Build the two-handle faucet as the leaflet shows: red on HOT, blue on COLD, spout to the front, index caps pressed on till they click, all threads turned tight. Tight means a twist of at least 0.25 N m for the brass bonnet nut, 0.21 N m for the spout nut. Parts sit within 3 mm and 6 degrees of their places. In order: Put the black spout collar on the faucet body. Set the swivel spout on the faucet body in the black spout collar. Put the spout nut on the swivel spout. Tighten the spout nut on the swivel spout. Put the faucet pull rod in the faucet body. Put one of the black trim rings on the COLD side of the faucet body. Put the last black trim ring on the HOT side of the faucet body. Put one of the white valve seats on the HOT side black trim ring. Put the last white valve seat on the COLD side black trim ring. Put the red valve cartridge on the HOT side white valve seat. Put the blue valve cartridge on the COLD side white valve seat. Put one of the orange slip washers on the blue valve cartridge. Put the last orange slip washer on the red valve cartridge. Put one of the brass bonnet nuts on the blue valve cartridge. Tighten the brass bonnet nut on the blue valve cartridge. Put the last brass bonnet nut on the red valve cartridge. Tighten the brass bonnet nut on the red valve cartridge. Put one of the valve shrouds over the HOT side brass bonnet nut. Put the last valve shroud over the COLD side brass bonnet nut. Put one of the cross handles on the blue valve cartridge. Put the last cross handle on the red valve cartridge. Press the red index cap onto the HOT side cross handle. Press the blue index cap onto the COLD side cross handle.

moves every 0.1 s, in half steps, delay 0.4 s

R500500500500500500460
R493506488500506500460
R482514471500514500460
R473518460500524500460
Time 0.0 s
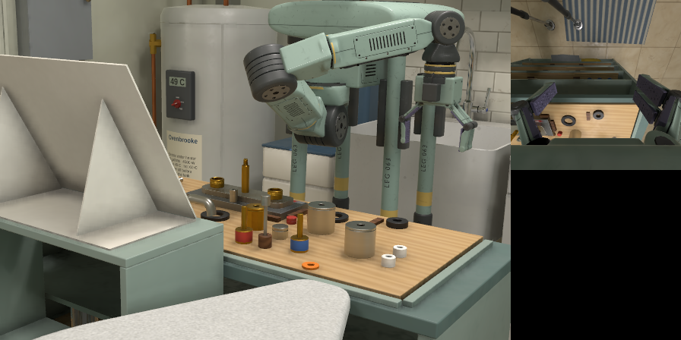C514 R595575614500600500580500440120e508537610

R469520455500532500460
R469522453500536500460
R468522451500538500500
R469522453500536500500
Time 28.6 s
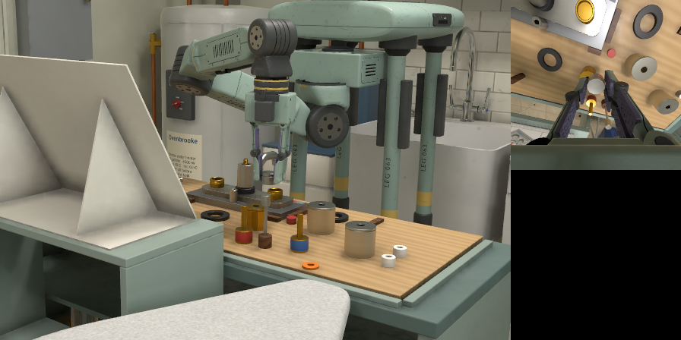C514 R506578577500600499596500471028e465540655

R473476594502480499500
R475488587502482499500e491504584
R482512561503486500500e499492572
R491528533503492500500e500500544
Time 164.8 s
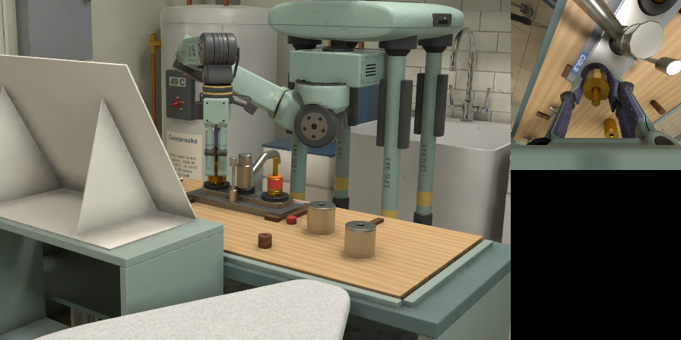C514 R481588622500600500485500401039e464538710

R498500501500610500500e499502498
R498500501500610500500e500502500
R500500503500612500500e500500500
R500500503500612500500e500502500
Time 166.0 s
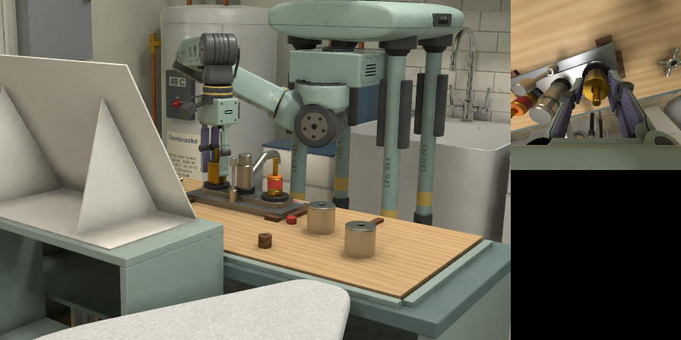C514 R481588622499600500461500592039e464539710

R501500502499604498500e507490505
R501500502499588498500e503496503
R501498502500566500500
R501498502500534500500
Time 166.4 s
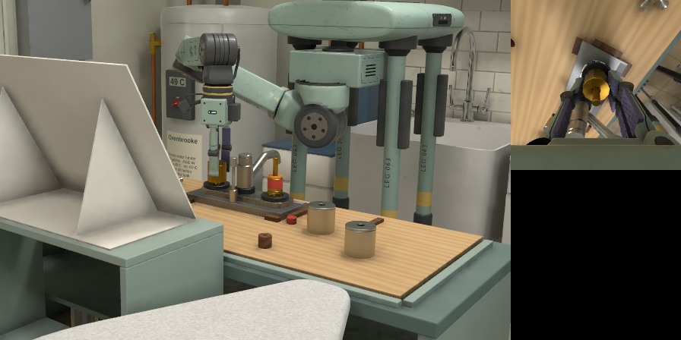C514 R481588622499600500532500595039e464538710

hold
hold
R501498502500500500511
hold
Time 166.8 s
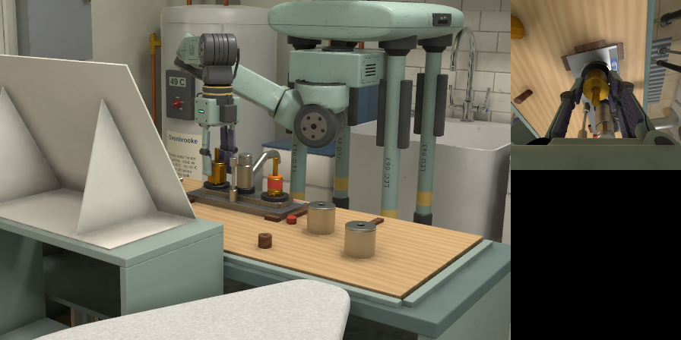C514 R481588622500600500578500562039e465537710

hold
hold
R500502500500496500500
R500500500500462500500e485528494
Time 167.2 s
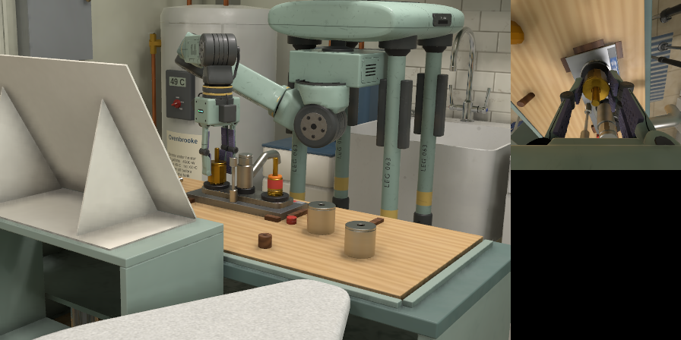C514 R481588622500600500579500561044e466536710

R500500500500420500500
R499500498500398500500
R502500499500394500500
R500500500500392500500e488528492
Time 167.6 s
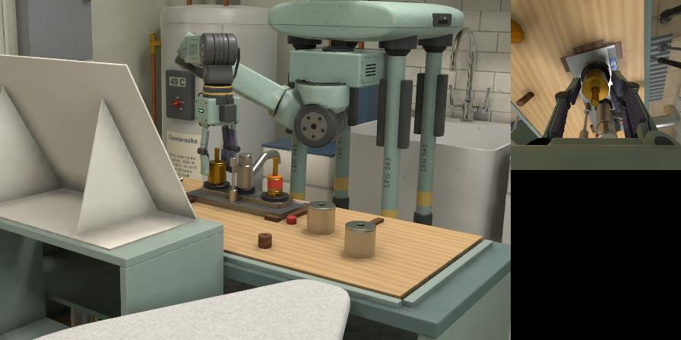C514 R481588622500600500572500569050e465538710

R500502500500394500500e497506497
R500500500500392500500e500500500
R500500500500394500500e503494500
R500500500500392500500e499502498
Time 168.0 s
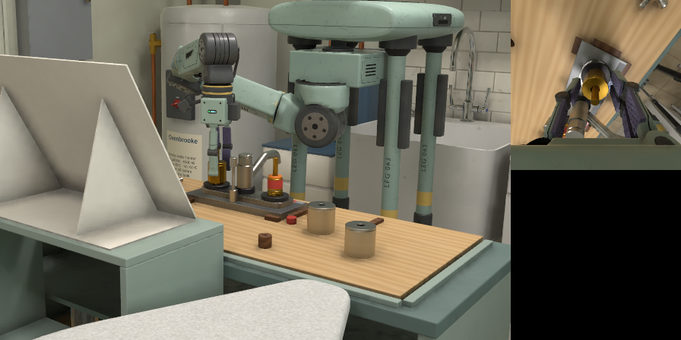C514 R481588622500600499513501599050e461546708

R500500500500392500500e500498500
R500500500500390500500e500498500
R500500500500392500500e500500500
R500500500500392500500e501498502
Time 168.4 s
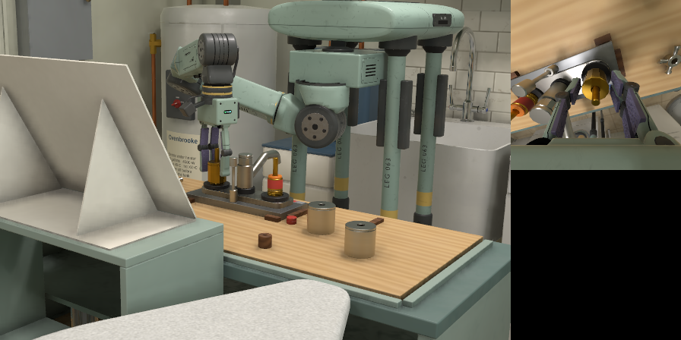C514 R481588622500600500430500572050e460547707

R500500500500394500500e499504498
R500500500500392500500e500498500
R500500500500394500500e500498500
R500500500500392500500e500500500
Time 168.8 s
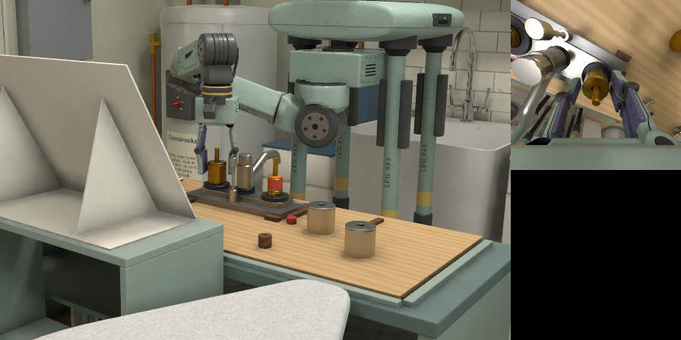C514 R481588622501600500400501499050e460547707

R500500500500390500500e501498502
R500500500500392500500e499502498
R500500500500394500500e500498500
R500500500500392500500e501498502
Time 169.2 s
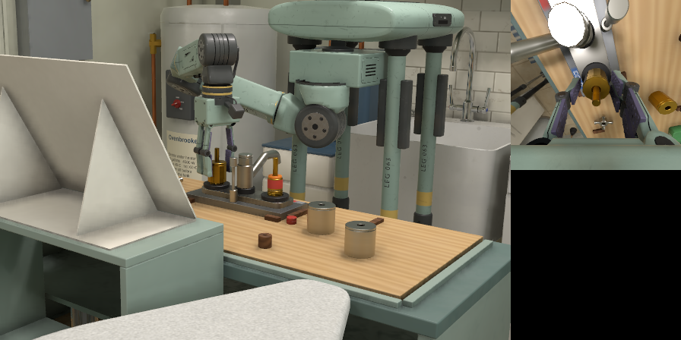C514 R481588622500600500425501434050e460547707

R500500500500392500500e500500500
R500500500500394500500e501496502
R500500500500392500500e499502498
R500500500500392500500e501498502
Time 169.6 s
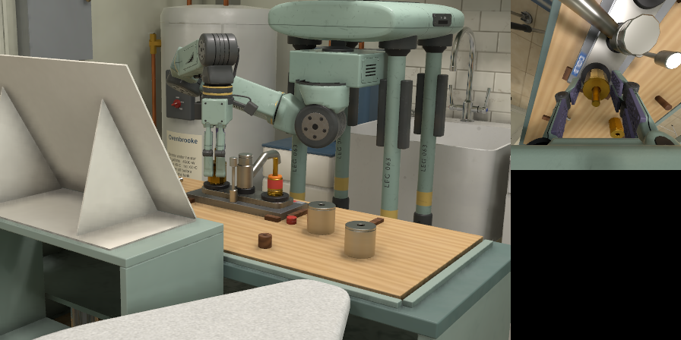C514 R481588622500600500506500400050e460547707

R500500500500394500500e495514497
R498500501500428500500
R500500500500468500500
hold
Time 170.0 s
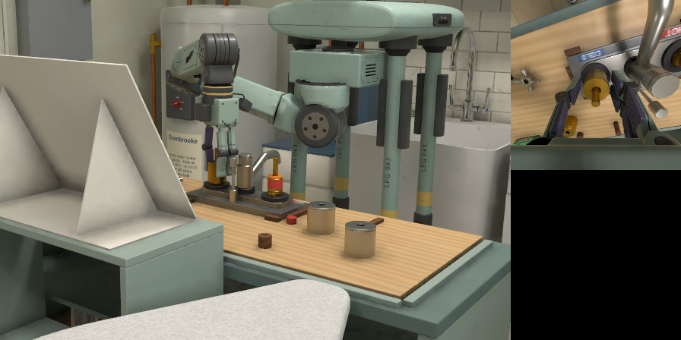C514 R481588622500600500576500435050e460547707

hold
R500500500500502500479
hold
hold
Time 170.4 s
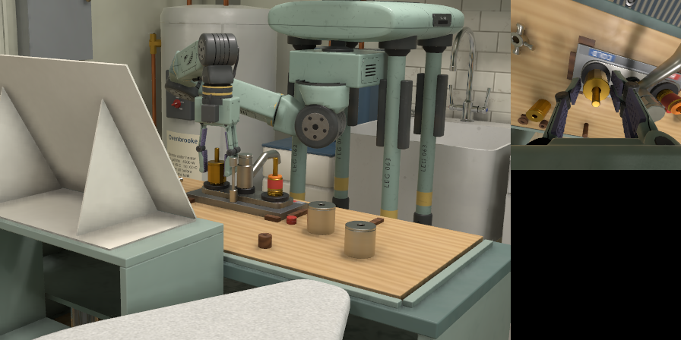C514 R481588622500600500593500463050e459550706

hold
hold
hold
R500500500500502500500
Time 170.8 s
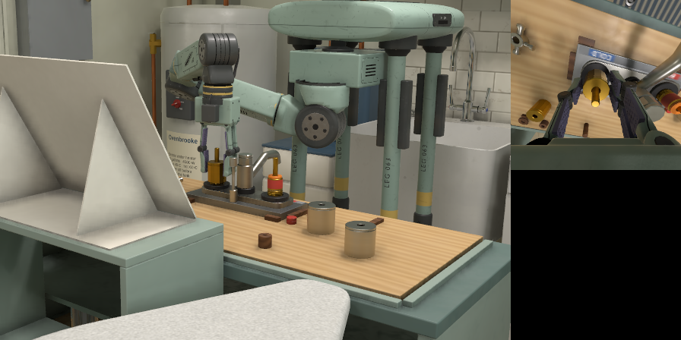C514 R481588622500600500593500462039e459550706

R500500500500536500500
R500500500500582500500e520454515
R500500500500606500500
R499500498500610500500
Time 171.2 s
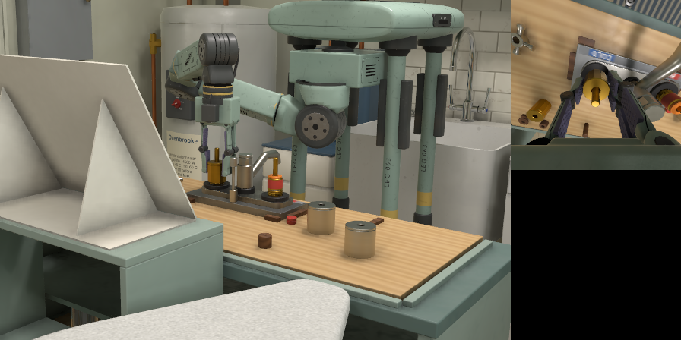C514 R481588622500600500592500462039e459550706

R499500498500612500500e513472507
R497500500500610500500e505490503
R498500501500612500500e503496503
R498500501500612500500e498504501
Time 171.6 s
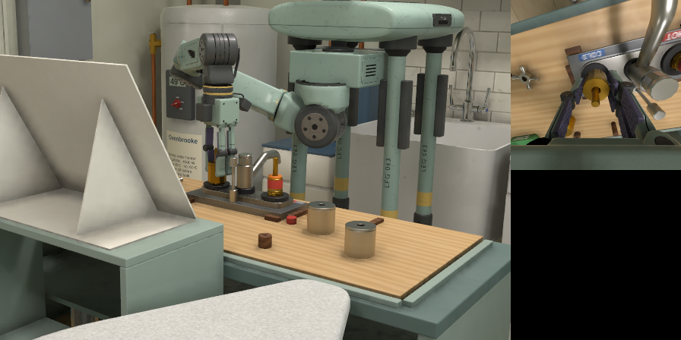C514 R481588622500600500546500411039e464539709

R498500501501610502500e499502498
R498500501501610502500e502496499
R498500501500612500500e501498502
R497500503500610500500e500502503
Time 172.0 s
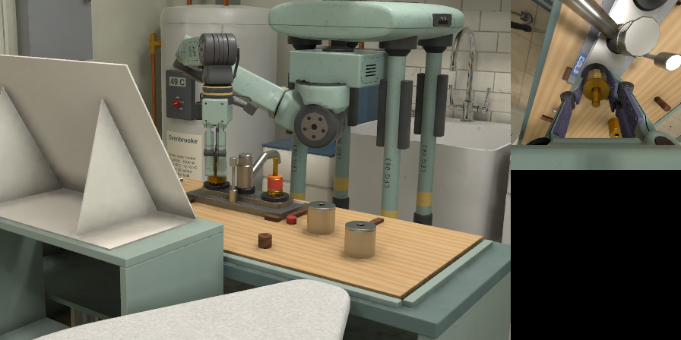C514 R482588622501600500476500403039e464538710

R498500504500610500500e502500499
R500500503503612500500e498502501
R500500503502614499500e499504498
R500500503502612499500e500500500
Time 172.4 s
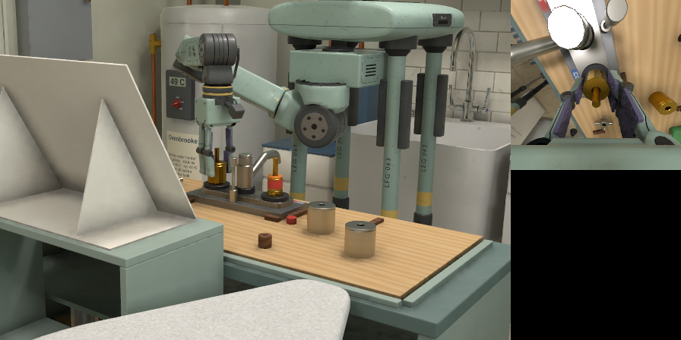C514 R481588621500600499408500461039e464538710

R500500503502610499500e498502501
R501500504502612499500e497504500
R501500504502610499500e498502501
R501500504502612499500e498504501
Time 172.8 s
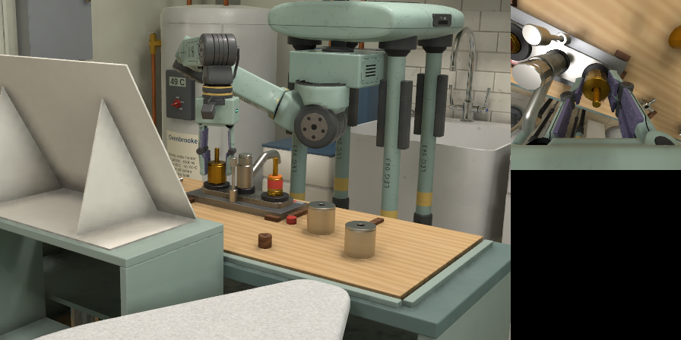C514 R481588621500600499405500532039e464539710

R503500503500610500500e504494502
R503500503500610500500e501498502
R503500503499608498500e497508500
R501500502499610498500e503498503
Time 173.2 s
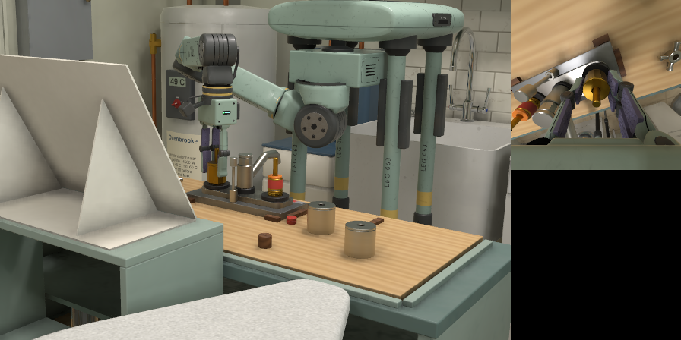C514 R481588621500600500460500592039e464538710

R501500502499600498500
R501500502500580500500e504492502
R501500502500550500500e493512498
hold
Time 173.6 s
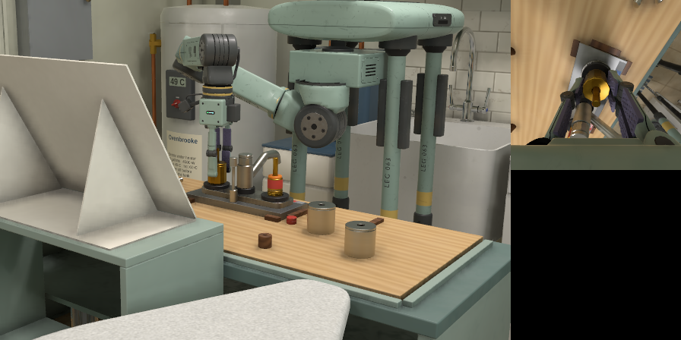C514 R481588622499600500549500587039e465538710

hold
R503500500500500500511
hold
hold
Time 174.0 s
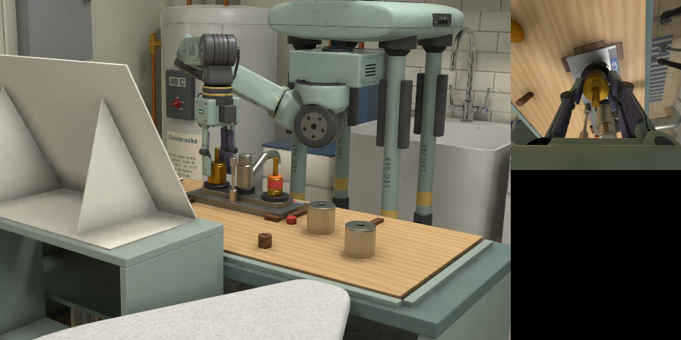C514 R481588622499600500579500561039e465537710

hold
R497500500500498500500
R500500500500464500500
R500500500500422500500
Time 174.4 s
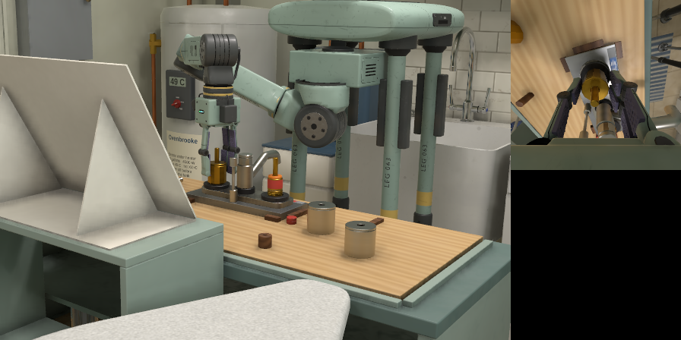C514 R481588622499600500579500561050e465537710

R500500500500400500500e475554484
R500500500500396500500e480544485
R500500500500398500500e491522492
R502500499500394500500e502496499
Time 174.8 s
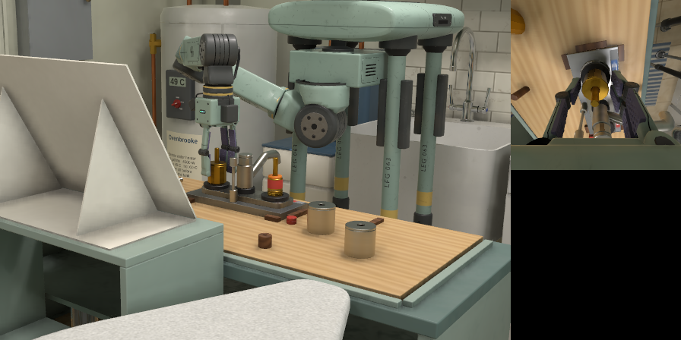C514 R481588622500600500559500581050e463541709

R500500500500394500500e500500497
R500500500500396500500e500500500
R500500500500394500500e496508495
R500500500500396500500e499502498
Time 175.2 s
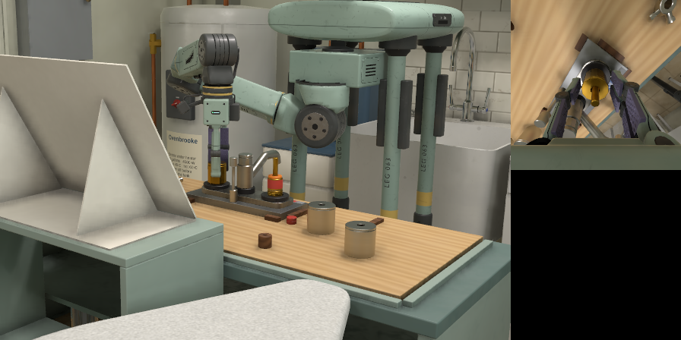C514 R481588622500600499495501600050e460547708

R500500500500396500500e500500500
R500500500500396500500e500500500
R500500500500394500500e503494500
R500500500500394500500e500500500
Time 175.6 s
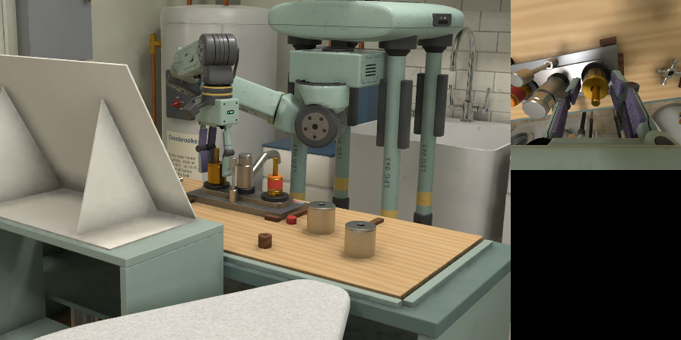C514 R481588622500600500426500567050e460547708

R500500500500396500500e501496502
R500500500500394500500e501496502
R498500501500394500500e500498500
R500500500500396500500e501496502
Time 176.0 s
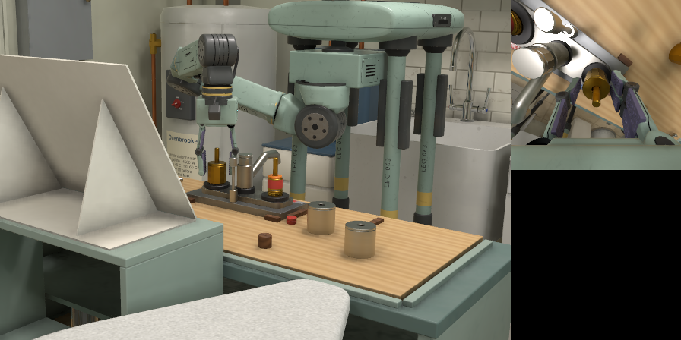C514 R481588622500600500401500485050e460547707

R500500500500394500500e499504498
R500500500500396500500e499504498
R500500500500396500500e497506497
R500500500500394500500e501496502
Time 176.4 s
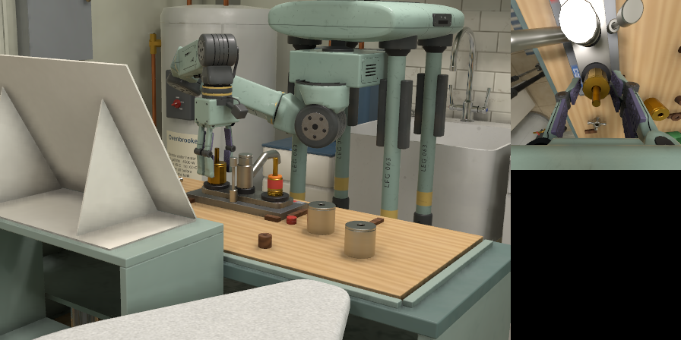C514 R481588622500600500433501426050e460547707

R500500500500396500500e501496502
R500500500500400500500e500498500
R500500500500432500500
R500500500500470500500
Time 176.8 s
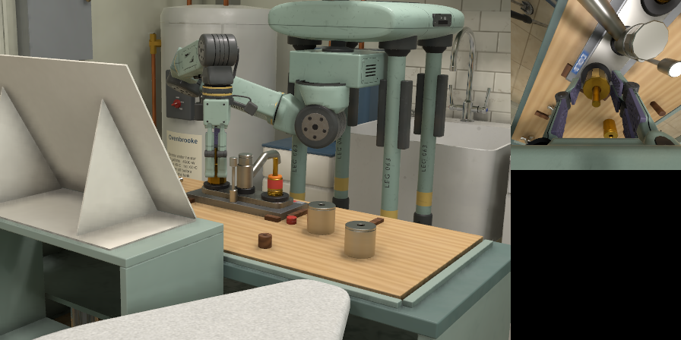C514 R481588622500600500506500400050e460547707

hold
hold
R500500500500500500479
hold
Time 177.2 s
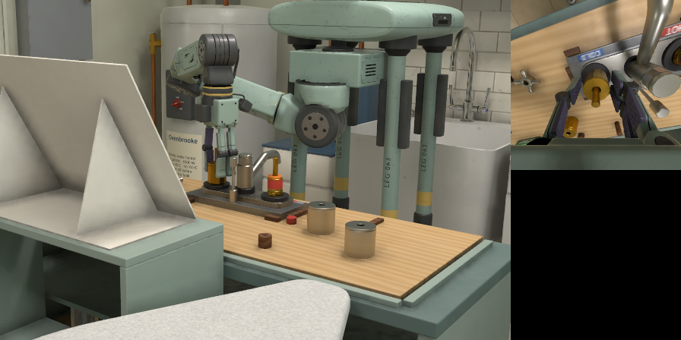C514 R481588622500600500561500421050e460547707

hold
hold
hold
hold
R500500500500518500500
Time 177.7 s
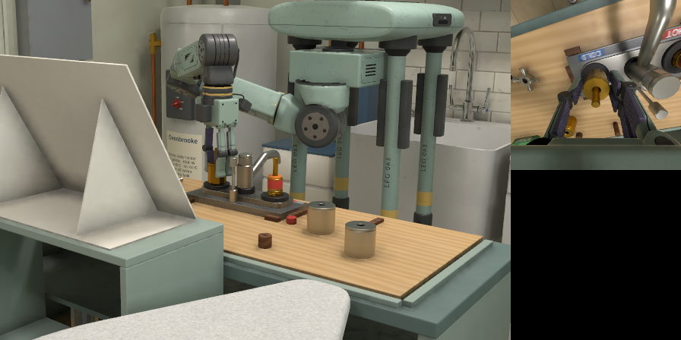C514 R481588622500600500561500421039e460548707

R500500500500560500500e514466511
R500500500500596500500
R500500500500608500500
R498500501500612500500e515472509
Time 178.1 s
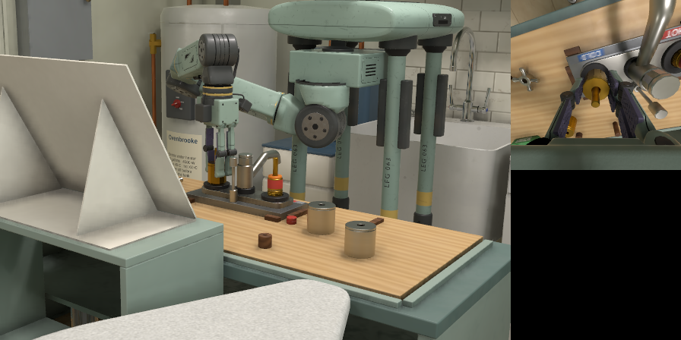C514 R481588622500600500560500420039e460548707

R498500501500612500500e504494502
R498500501500612500500e500502500
R498500501501612502500e499504498
R498500501501612502500e499502498
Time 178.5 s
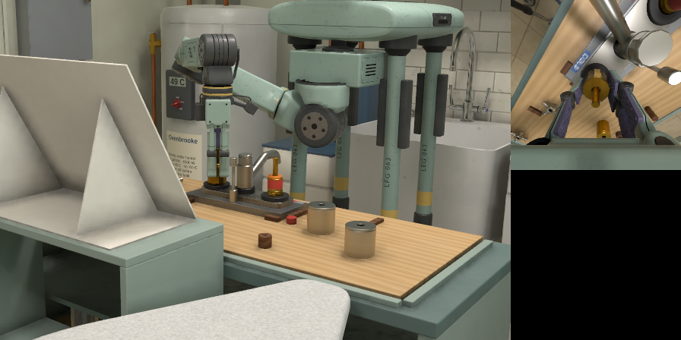C514 R481588622500600500486500401039e464538710

R498500501500610500500e504494502
R498500501500610500500e501498502
R500500503500612500500e497506500
R500500503502610499500e501498502
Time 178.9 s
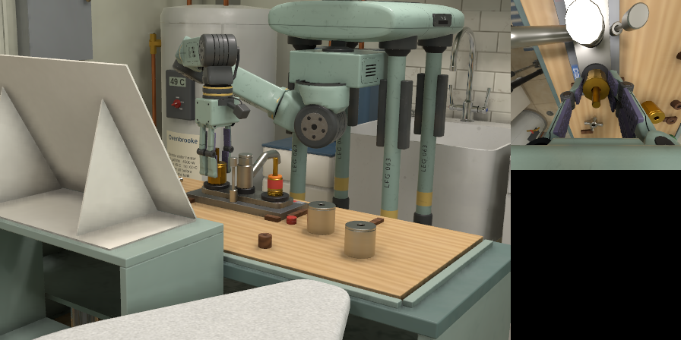C514 R481588622500600500417500444039e464539710

R500500503502610499500e500500500
R500500503502610499500e496508498
R500500503502612499500e498502501
R500500503502602499500e497506500
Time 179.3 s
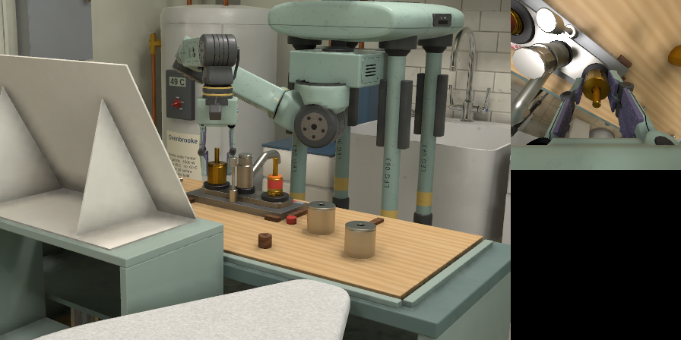C514 R481588621500600499403500523039e464538710

R500500503500584500500e498502501
R500500503500560500500
R501500502500544500500e505490503
R501500502502534499500e496508498
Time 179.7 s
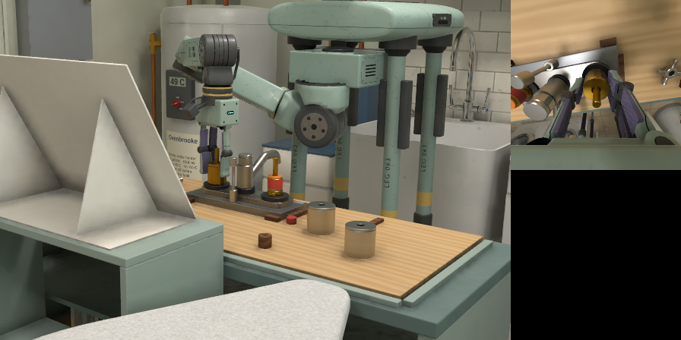C514 R481588621500600500441500581039e464538710

R501500502502528499500e490520498
R503500503499524498500
R501500502500524500500
R501500502500524500500
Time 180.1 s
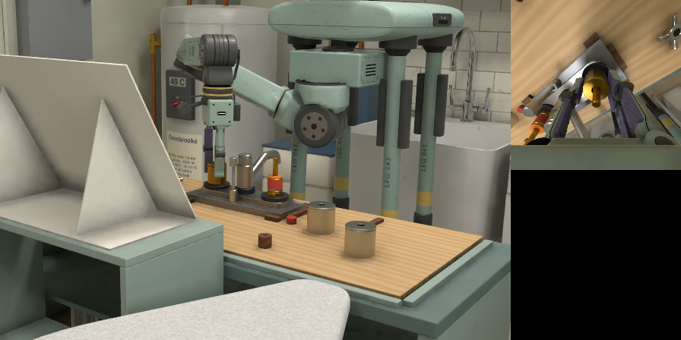C514 R481588622499600500479500598039e465537710

R501500502502526499500
R501500502502524499500e501496502
R501500502500524500500e493512498
R501500502500524500500e489520496
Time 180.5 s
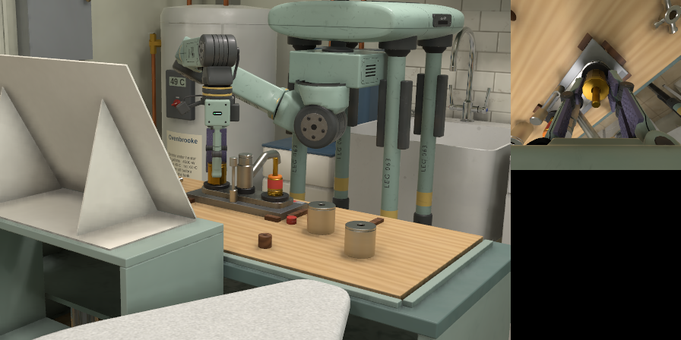C514 R481588622499600500499500600039e465538710

R501500502500518500500
R501500502500512500500
R501500502500512500500
R501500502502512499500
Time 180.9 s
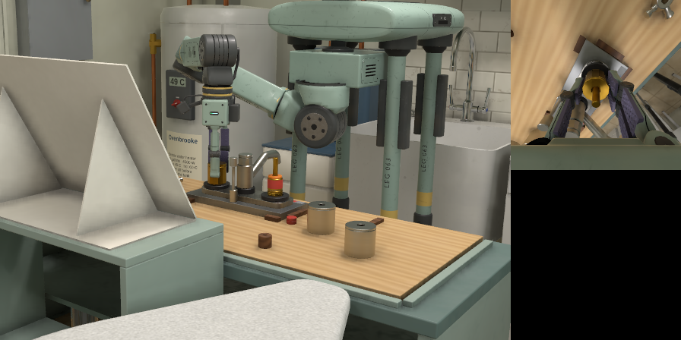C514 R481588622500600500515500599039e464540710

R501500502502510499500
R501500502500510500500
R501500502500510500500
R500500500500510500500
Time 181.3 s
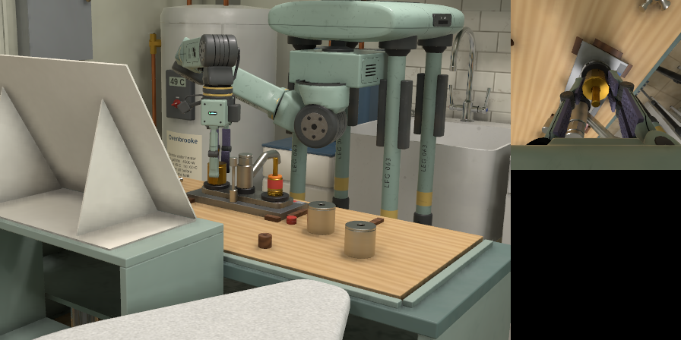C514 R481588622500600500522500598040e464539710

R498500501500508500500
R498500501500508500500
R498500501500510500500
R500500503500512500500
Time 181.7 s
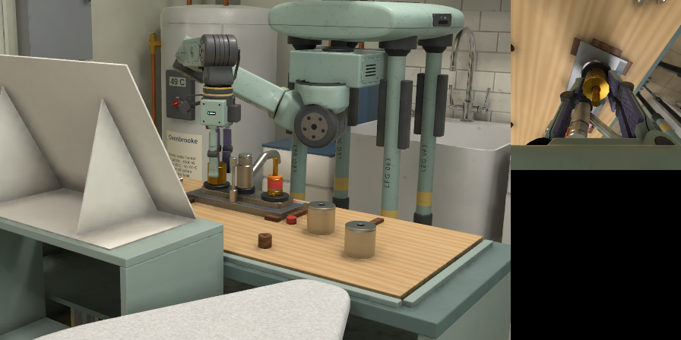C514 R481588622500600500528500596039e464538710

R500500503500518500500e500500500
R500500503500524500500e493514495
R500500503502524499500e491520495
R500500503502520499500
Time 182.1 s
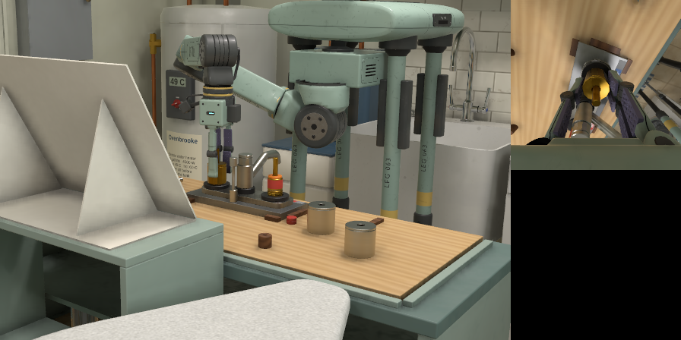C514 R481588621500600499533501594039e465538710

R500500503501512502500
R501500502501506502500
hold
R501500502502502499500
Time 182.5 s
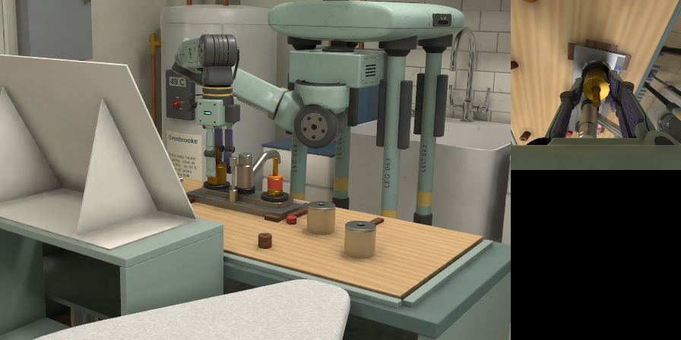C514 R481588622500600499548501588039e464540710

R501500502502502499511
hold
hold
hold
hold
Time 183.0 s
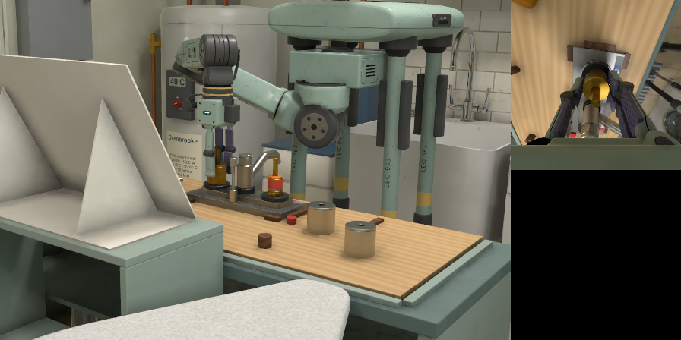C514 R481588622499600499550501587039e464540710

hold
R500474500
R500446500
R500428500e508476494
